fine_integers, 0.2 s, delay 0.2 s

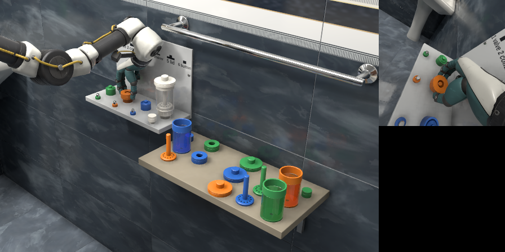R 582 -344 89, 0 0 -100, 44 90 0, 40, tips 15 19 124, 24 74 125, 6 74 125, -10 40 64, -22 39 58. Base. Camera -695 -1192 760, 80 39 -46, 44 -90 2
58190,-34446,8923,-7119,-30547,-31,3987,1492,1912,12436,2374,7411,12539,585,7387,12466,-993,4036,6446,-2153,3921,5803,0,0,0

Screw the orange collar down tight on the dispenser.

58101,-34432,8919,-16520,-26675,-7,2416,1592,3412,12136,2274,6511,12439,585,6787,12366,-990,4030,6050,-2053,4021,5503,4,2,0
